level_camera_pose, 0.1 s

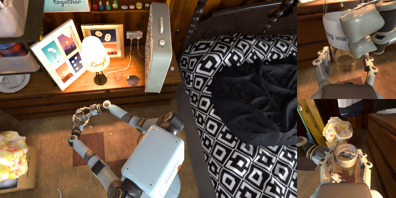R -390 1393 500, -93 19 -30, -28 11 95, 58. L -391 1478 507, 2 40 92, 99 9 -7, 90. Camera 1942, 9 90 43, 99 -10 0
R403848375407519470472511595058 L402869377502540592599509493090

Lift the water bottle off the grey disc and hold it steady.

R403848375407519470471511595057
